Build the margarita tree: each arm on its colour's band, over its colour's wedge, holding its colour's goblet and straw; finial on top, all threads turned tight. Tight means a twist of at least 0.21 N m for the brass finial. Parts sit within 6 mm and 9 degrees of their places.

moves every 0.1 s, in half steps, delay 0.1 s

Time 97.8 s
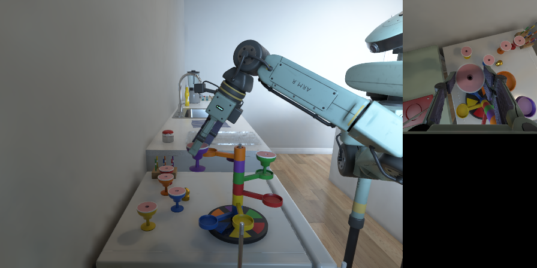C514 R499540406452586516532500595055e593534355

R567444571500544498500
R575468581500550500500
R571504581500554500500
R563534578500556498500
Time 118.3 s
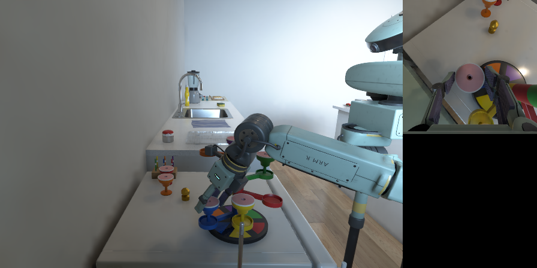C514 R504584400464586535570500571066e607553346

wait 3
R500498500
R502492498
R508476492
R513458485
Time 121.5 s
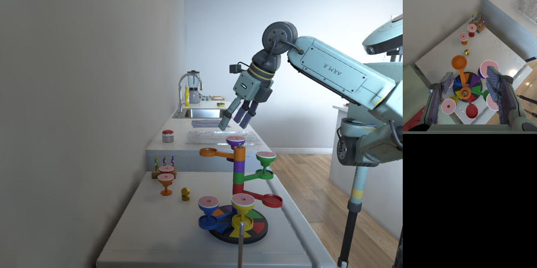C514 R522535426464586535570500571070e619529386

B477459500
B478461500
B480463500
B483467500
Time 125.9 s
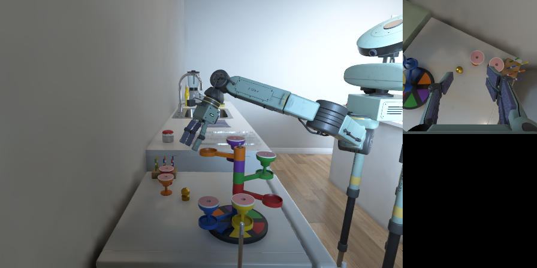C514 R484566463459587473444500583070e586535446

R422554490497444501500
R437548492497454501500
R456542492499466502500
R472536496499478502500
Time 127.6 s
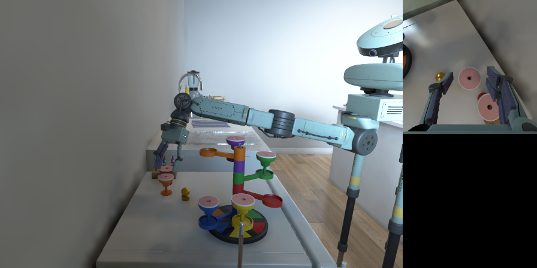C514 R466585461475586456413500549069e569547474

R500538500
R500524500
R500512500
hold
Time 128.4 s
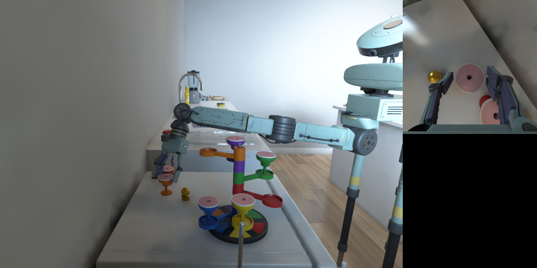C514 R466593461476587457413500549066e569550472

hold
hold
hold
R500500500500500500493
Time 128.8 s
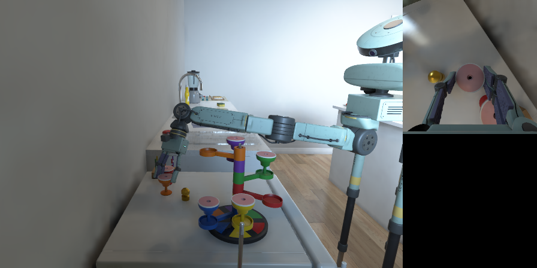C514 R466593461476587457413500549055e569550472

R500500500500500500504
hold
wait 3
R500498500
R500492500
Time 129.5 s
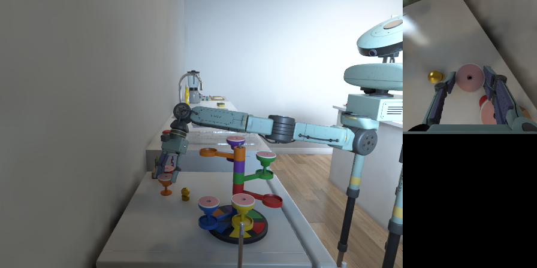C514 R466593461476587457413500549055e569550472

R502476501
R503456499
R509436493499506502500
R518420487500512500500
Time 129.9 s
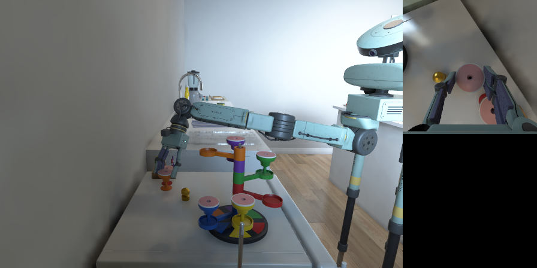C514 R467585461475587457414500551055e570546471

R532410476500520500500
R541402470500528500500
R547402464500534500500
R549402461501536498500
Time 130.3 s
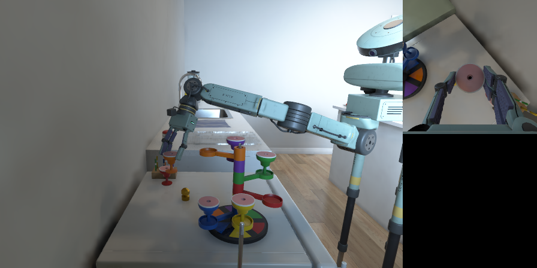C514 R475565455466586462425500566055e580535456

R553404456501538498500
R552412451501542498500
R556422440500548500500e564492426
R559434432502552501500e558512425
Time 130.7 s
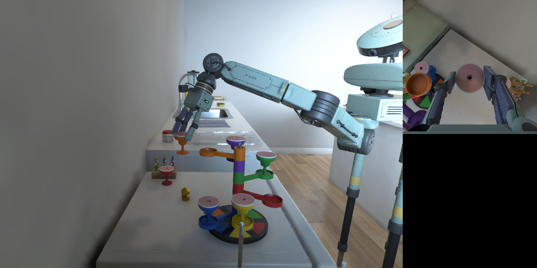C514 R486545445457586474449500586055e594528441

R565448424501556498500
R567458423501556498500
R560474435500548500500
R549490450500538500500
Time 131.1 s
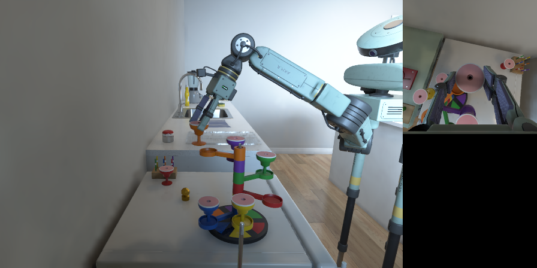C514 R499536431451587491482500598055e604530430

R531504469500526500500
R516512485500512500500
R506512496
R501506498
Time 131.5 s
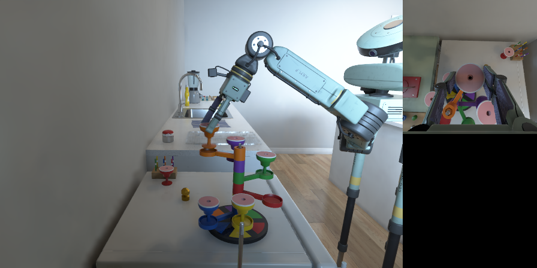C514 R505537425450586499499500600055e611534423

hold
hold
R500500500
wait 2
R500502500
R500506500
R498514499501500498500
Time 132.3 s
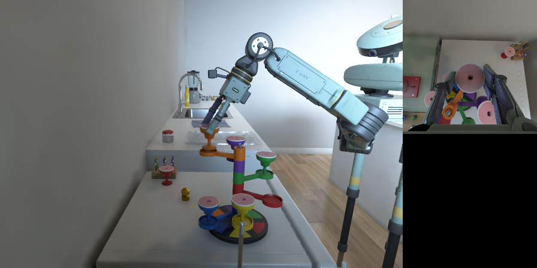C514 R505538425450586499498500600055e612534423

R498520499
R499518502
R500510500498500499514
R500504500
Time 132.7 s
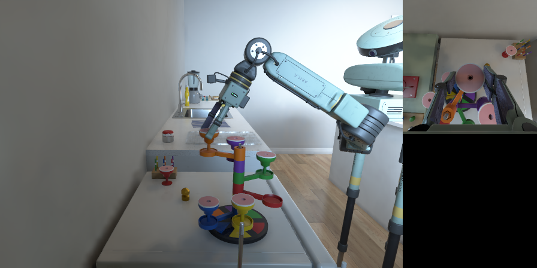C514 R504542425450587499498500600055e612536422

hold
hold
hold
hold
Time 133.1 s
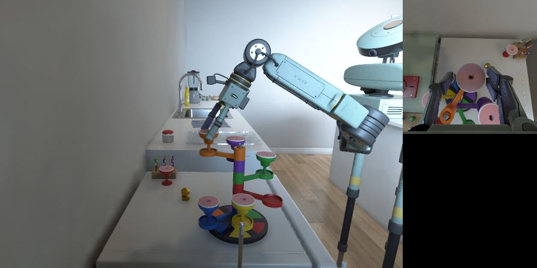C514 R504542425451587499499501600069e612536422

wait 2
R502498501
R504494501
R508482503
R507470509
R495462524
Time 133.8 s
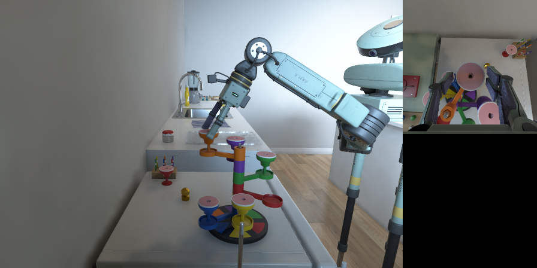C514 R505540425451587499498501600069e612535422

R478462543
R454472562500500500500
R437480577
R436496587
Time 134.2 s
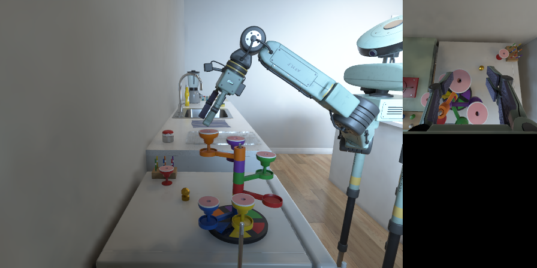C514 R501533433451587499499500600069e606530429

R443508592
R450530588
R452550583501500503500
R452572572
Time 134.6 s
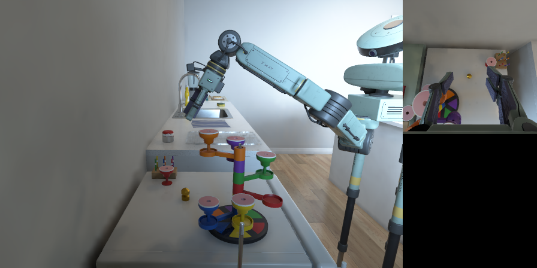C514 R487536455451587499498500600069e593529442

R452582559
R452588555
R452592555e463550518
R453592553
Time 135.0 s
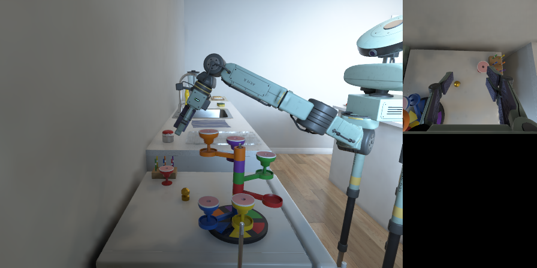C514 R478551466450587499498500600069e587536444

R451592550
R459584542
R467576537
R478560524
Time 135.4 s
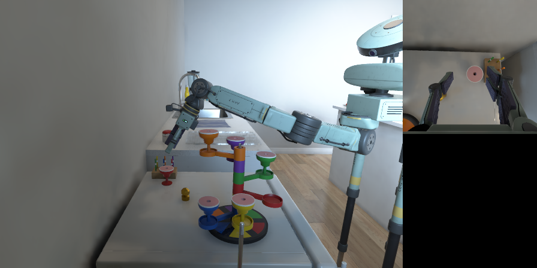C514 R467573478450587499499500600069e578547451

R487542512
R495522502
R500508500
hold
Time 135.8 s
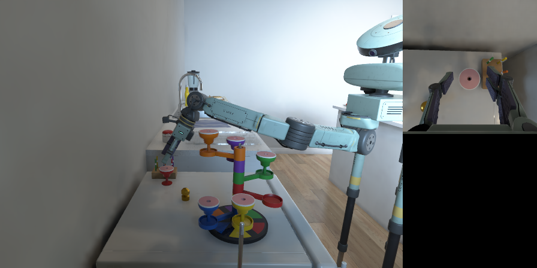C514 R464581481450587499499500600069e577550452

R500500500
R500500500
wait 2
R500506500
R500516500
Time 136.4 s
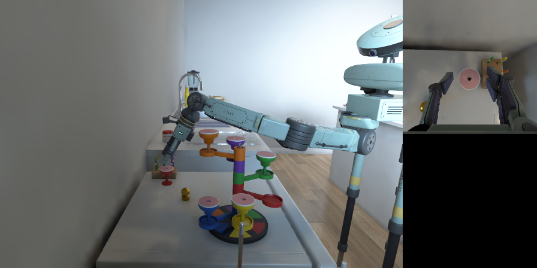C514 R464581481450587500499500600069e578550452

R501532498
R501544498
R500546500
R502540501
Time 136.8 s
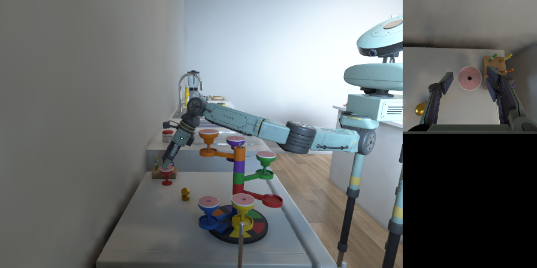C514 R464589480450587499499500600069e578555450

R502526501
R501512498
hold
R500502500
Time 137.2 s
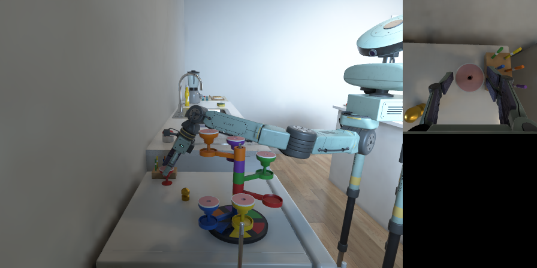C514 R465593481450587500499500600069e578556449

R500500500500500500482
R500500500
hold
hold
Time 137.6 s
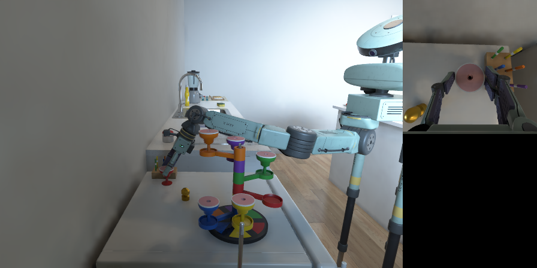C514 R465593481450587500499500600059e578556449

hold
R500500500500500500492
hold
hold
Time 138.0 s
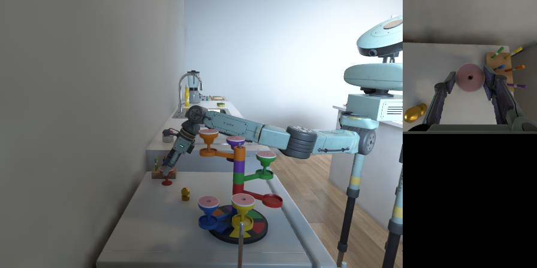C514 R465593481450587499499500600055e578556449

R500498500500500500504
R500492500
R500472500
R504452500
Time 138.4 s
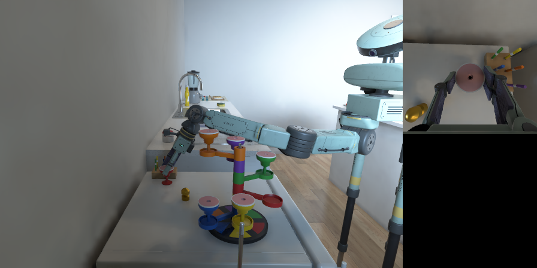C514 R465591480450587499499500600055e578555449

R513426494
R523410489
R539396482
R550390480
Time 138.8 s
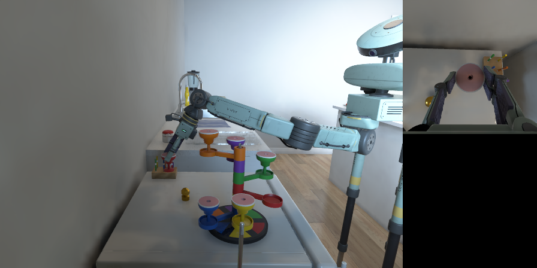C514 R470573478450586499499500600055e581546447

R556388476
R556388476
R557390472
R559396468
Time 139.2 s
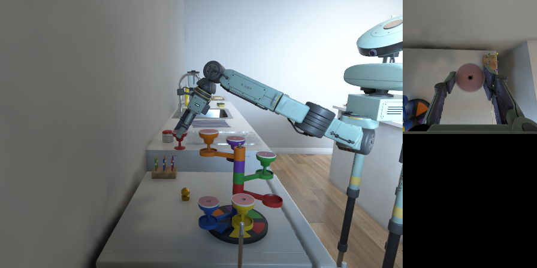C514 R480551474450586500499500600055e587537444

R565410456e541464477
R571428441e547476464
R575452423
R579468412
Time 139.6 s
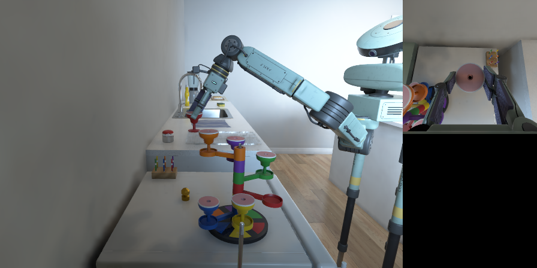C514 R495534463449586499499500600055e596529438

R585478403
R586480402
R586480400
R583482403
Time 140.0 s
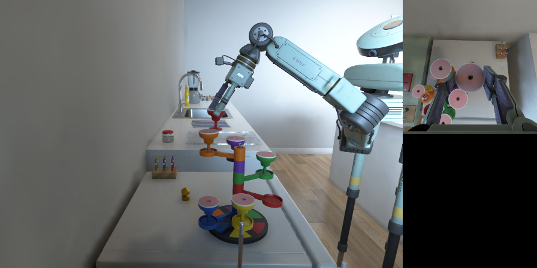C514 R513528443449586500499500600055e612529425

R584482401
R583484403
R580494404
R572512414e558528470
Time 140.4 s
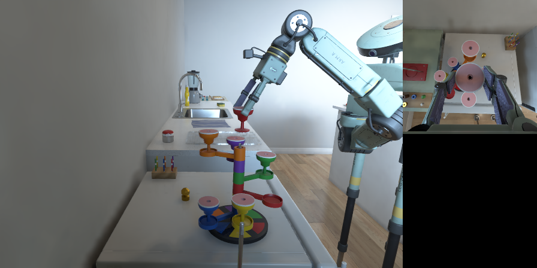C514 R533525420450586500499500600055e631531416

R557546427
R541578441
R530604449
R522612459
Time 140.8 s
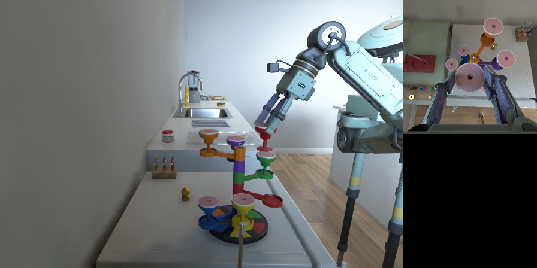C514 R542539407450586499499500600055e643544408

R518610464
R515596471
R511570483
R505546491
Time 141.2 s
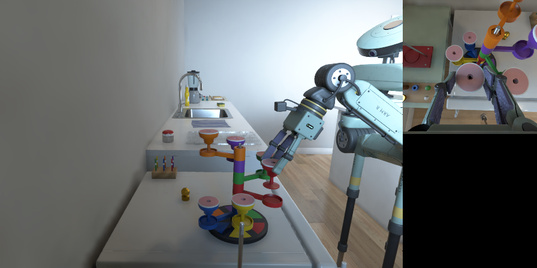C514 R546559401450586500499500600055e650556405

R501522496
R501510498
hold
hold
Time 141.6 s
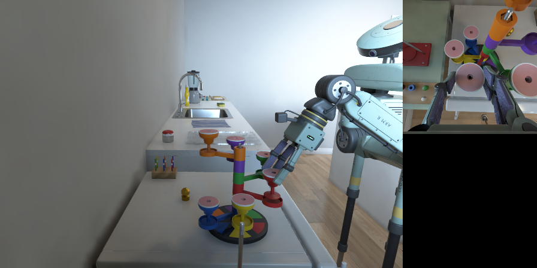C514 R546563400450587499499500600055e652560405

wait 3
R502502501
R502506501
R500514500
R500520500
R500518500
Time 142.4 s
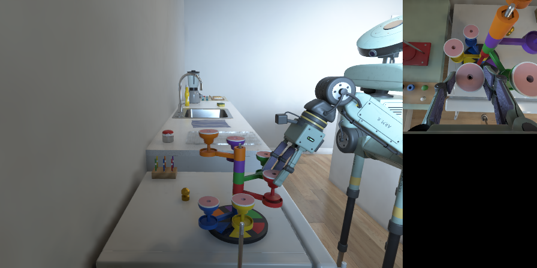C514 R546565400450587500499500600055e652562405

R500510500500500500514
hold
hold
hold
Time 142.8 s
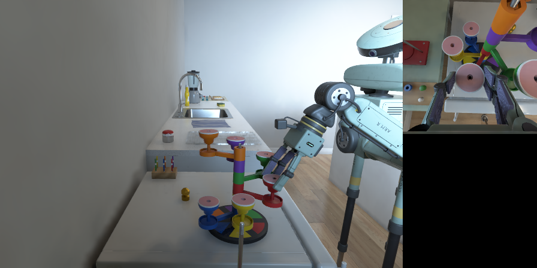C514 R546567400450587499499500600064e653563405

R500500500
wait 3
R502498501
R504492500
R510476502
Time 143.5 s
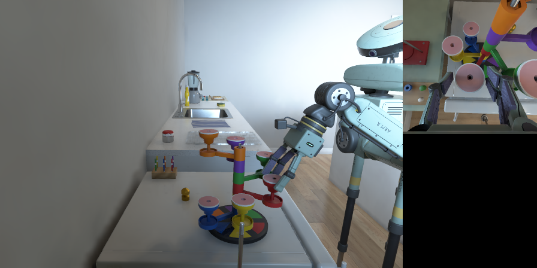C514 R546567400450587500499500600070e653562405

R514458507499502502500
R515434518499504502500e495472502
R508412531500504504460
R497400544500506506460
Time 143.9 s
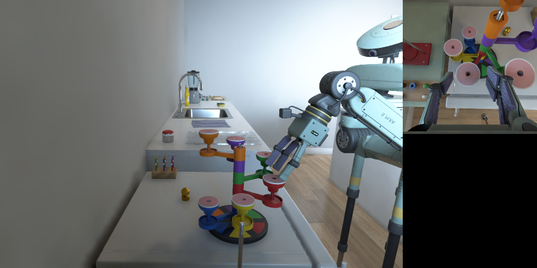C514 R549556403449586500500500600069e652556405

R489396553499508508460
R477410562502508507460
R462432569502508507463
R441466578500508506500
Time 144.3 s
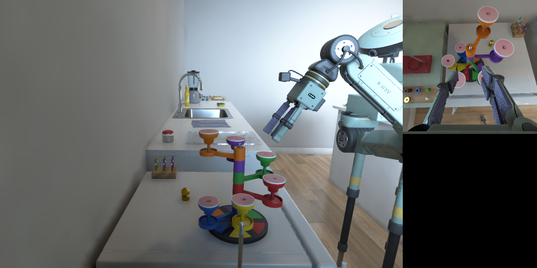C514 R546535415444583503506500600041e645544408

R428494586500506506500
R419512592502506507500
R415520590502506507500
R415522590500506506500
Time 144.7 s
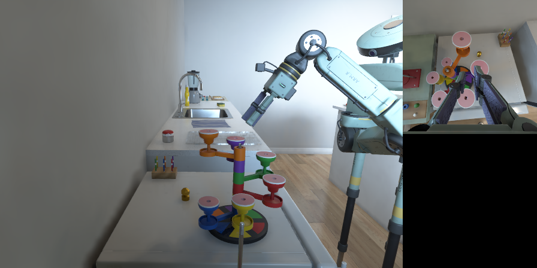C514 R530534433441581506511500599017e632542411

R412524593500506506500
R412524593502506507500
R413522590502506507500
R415522590502504507500e424506538
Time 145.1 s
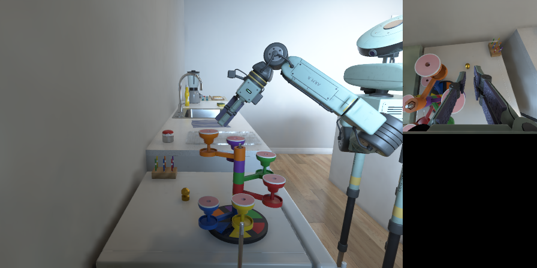C514 R511539453438578510515500599017e616541418

R415522590501504509500
R414528588502506507500
R415536586502506507500
R420552577500504506500
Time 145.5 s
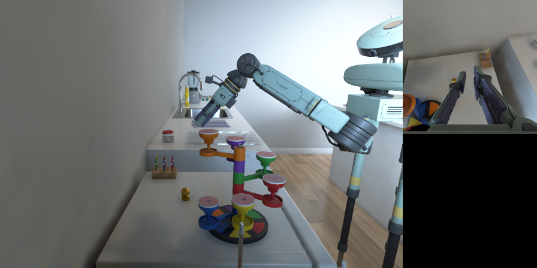C514 R495543470436576512518500598017e603542425

R428568567500504506500
R431584560502506507500
R435596555502506507500
R445594544502504505500
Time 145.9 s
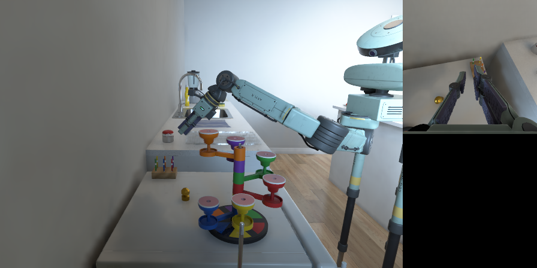C514 R477560487433573516523500597017e589550435

R454586538500502504500
R468568524500502504500
R483548511
R493528502
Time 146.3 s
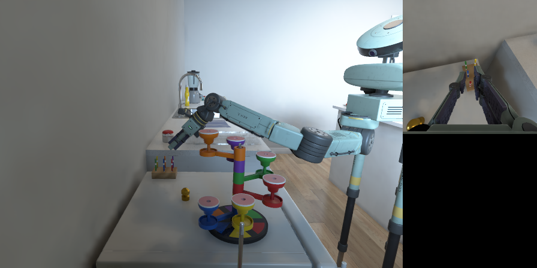C514 R469575494432571517525500597017e585557439

R497514501
hold
hold
hold
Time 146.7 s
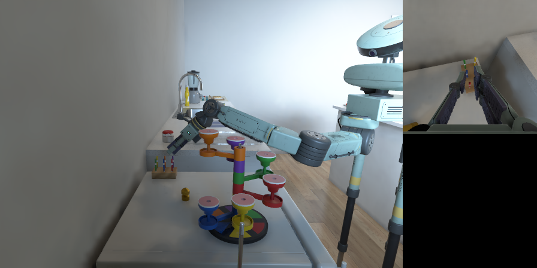C514 R468579495431571517525500597017e585559439

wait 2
R501508498
R501518498
R498536499
R498550499
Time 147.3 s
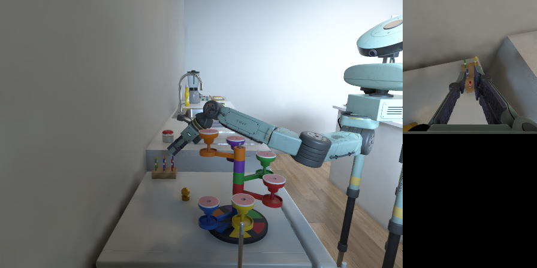C514 R468581495431571517525500597017e585561438

R500556500
R500548500
R500530500
R500514500
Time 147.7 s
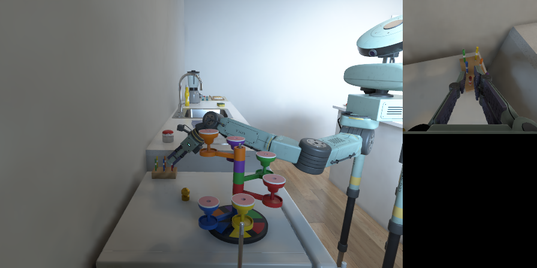C514 R468592494431571517525500597017e586566437

R500506500
hold
hold
R500498500500500500483
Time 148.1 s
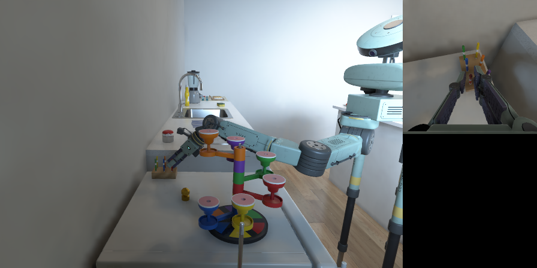C514 R468593494431571517525500597017e586567437

hold
hold
hold
hold
